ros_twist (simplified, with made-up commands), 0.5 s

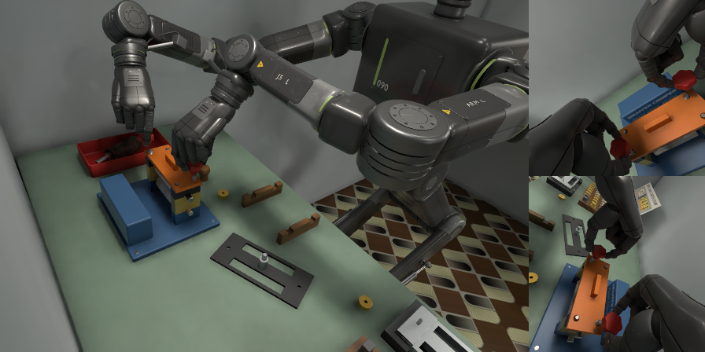R 612 -164 160, 0 1 -100, 13 99 1, 15, tips 15 25 124, 15 65 125, 6 45 63, -10 42 56, -22 41 51. L 548 -44 157, 0 0 -100, -97 -25 0, 15, tips 15 -26 124, 15 -66 125, 7 -45 63, -10 -42 56, -22 -41 51. Base. Camera 725 467 544, -45 -66 -60, -87 47 14

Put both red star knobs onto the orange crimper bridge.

right_twist: {linear: {x: -0.010, y: 0.006, z: -0.004}, angular: {x: -0.01, y: 0.01, z: 0.10}}
right_gripper: {position: 0.000}
right_thumb: {thumb_x: 0.000, thumb_y: 0.000, thumb_z: 0.000}
right_index: {index_x: 0.000, index_y: 0.000, index_z: 0.000}
right_middle: {middle_x: 0.000, middle_y: 0.000, middle_z: 0.000}
right_ring: {ring_x: 0.000, ring_y: 0.000, ring_z: 0.000}
right_little: {little_x: 0.000, little_y: 0.000, little_z: 0.000}
left_twist: {linear: {x: 0.000, y: 0.001, z: 0.000}, angular: {x: 0.00, y: 0.00, z: 0.00}}
left_gripper: {position: 0.000}
left_thumb: {thumb_x: 0.000, thumb_y: 0.000, thumb_z: 0.000}
left_index: {index_x: 0.000, index_y: 0.000, index_z: 0.000}
left_middle: {middle_x: 0.000, middle_y: 0.000, middle_z: 0.000}
left_ring: {ring_x: 0.000, ring_y: 0.000, ring_z: 0.000}
left_little: {little_x: 0.000, little_y: 0.000, little_z: 0.000}
cmd_vel: {linear: {x: 0.000, y: 0.000}, angular: {z: 0.000}}
